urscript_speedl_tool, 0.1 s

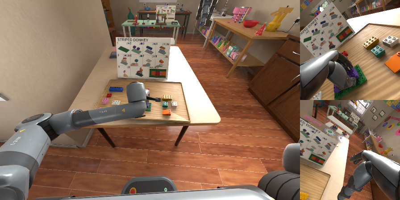R 214 72 525, 0 100 0, 26 0 97, 96, tips 17 -13 122, 29 106 123, 6 107 125, -18 107 121. L -25 455 399, 2 100 3, -9 3 -100, 26, tips 16 -25 123, 25 -68 125, 6 -68 124, -13 -42 57. Base. Camera 1224, 0 73 68, 100 0 0

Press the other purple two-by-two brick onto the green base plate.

speedl(in_tool([0.000, 0.000, 0.000, 0.00, 0.00, 0.00]), a=5) # right
rq_move(0) # right
set_thumb([0.000, 0.000, 0.000]) # right
set_index([0.000, 0.000, 0.000]) # right
set_middle([0.000, 0.000, 0.000]) # right
set_ring([0.000, 0.000, 0.000]) # right
speedl(in_tool([0.001, 0.001, 0.031, 0.00, 0.00, 0.00]), a=5) # left
rq_move(226) # left
set_thumb([0.006, -0.053, -0.018]) # left
set_index([-0.001, 0.026, -0.016]) # left
set_middle([0.000, 0.024, -0.010]) # left
set_ring([-0.002, -0.014, -0.012]) # left
set_base([0.000, 0.000, 0.00])
